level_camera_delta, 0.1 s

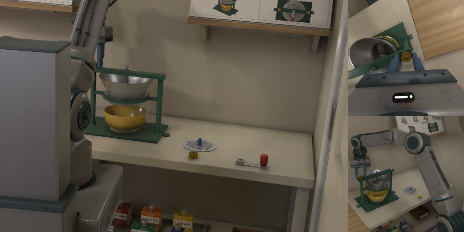R -232 429 1836, 0 100 2, -87 -1 49, 35. Camera 1468, 2 31 95, 100 -6 0

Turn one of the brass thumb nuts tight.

R500500500500500500494
